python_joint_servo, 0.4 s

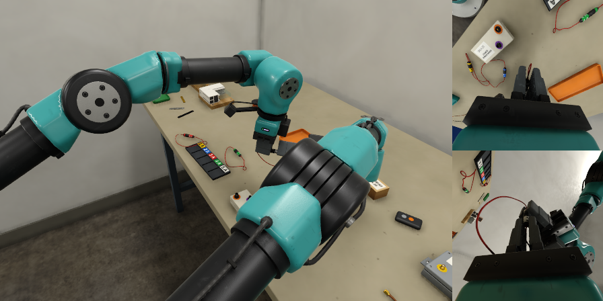R joints 9 67 43 64 102 -78, 752 -172 153, -21 98 1, -80 -17 57, 9. L joints -24 72 36 155 -85 132, 735 -125 151, -2 14 -99, 98 22 1, 11. Camera 165 -393 600, 67 45 -59, 54 -84 -4
right.servo_j([0.161, 1.167, 0.759, 1.114, 1.787, -1.362])
right.gripper.move(0.009)
left.servo_j([-0.411, 1.260, 0.633, 2.705, -1.488, 2.297])
left.gripper.move(0.011)

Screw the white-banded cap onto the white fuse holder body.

right.servo_j([0.162, 1.184, 0.734, 1.108, 1.779, -0.527])
right.gripper.move(0.000)
left.servo_j([-0.411, 1.260, 0.634, 2.707, -1.487, 2.296])
left.gripper.move(0.000)
